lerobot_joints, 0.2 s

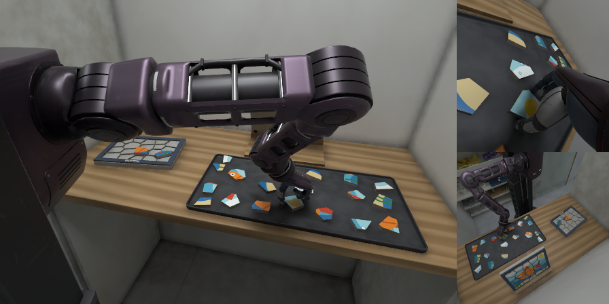R joints 43 103 -91 120 27 -61 128, 251 -517 841, 1 -2 -100, 26 -97 2, 37, tips 13 5 105, 13 73 105, 5 37 62, -8 33 56, -18 33 50. Torso joints 669. Base. Camera -299 -332 1307, 87 -1 -50, -1 -100 0
{"j1.pos": 42.7, "j2.pos": 103.1, "j3.pos": -91.1, "j4.pos": 119.9, "j5.pos": 27.1, "j6.pos": -60.7, "j7.pos": 127.9, "grip.pos": 46, "thumb_x.pos": 12.5, "thumb_y.pos": 4.8, "thumb_z.pos": 104.6, "index_x.pos": 12.8, "index_y.pos": 72.8, "index_z.pos": 105.5, "middle_x.pos": 5.3, "middle_y.pos": 36.9, "middle_z.pos": 62.3, "ring_x.pos": -8.4, "ring_y.pos": 33.4, "ring_z.pos": 55.5, "little_x.pos": -17.8, "little_y.pos": 32.9, "little_z.pos": 49.8, "t1.pos": 669.0, "forward.pos": 0.0, "left.pos": 0.0, "turn_left.pos": 0.0}

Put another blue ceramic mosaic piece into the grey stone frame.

{"j1.pos": 42.5, "j2.pos": 102.7, "j3.pos": -91.5, "j4.pos": 119.5, "j5.pos": 26.6, "j6.pos": -60.5, "j7.pos": 128.4, "grip.pos": 46, "thumb_x.pos": 12.6, "thumb_y.pos": 4.9, "thumb_z.pos": 104.7, "index_x.pos": 12.8, "index_y.pos": 73.0, "index_z.pos": 105.5, "middle_x.pos": 5.3, "middle_y.pos": 36.9, "middle_z.pos": 62.4, "ring_x.pos": -8.5, "ring_y.pos": 33.4, "ring_z.pos": 55.4, "little_x.pos": -17.6, "little_y.pos": 32.8, "little_z.pos": 49.8, "t1.pos": 669.0, "forward.pos": -0.1, "left.pos": 0.1, "turn_left.pos": 0.0}
